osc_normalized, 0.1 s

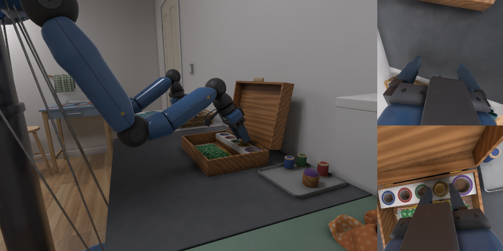R 649 -227 85, 49 -9 -86, -18 -98 0, 44. L 582 130 105, 24 -5 -97, -95 17 -24, 94. Base. Camera 107 -834 332, 44 87 -24, 89 -46 -4

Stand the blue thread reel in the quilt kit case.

[-0.009, -0.004, 0.034, 0.000, 0.000, 0.000, 0.06, 0.000, 0.000, 0.000, 0.000, 0.000, 0.000, -1.00, 0.000, 0.000, 0.000]
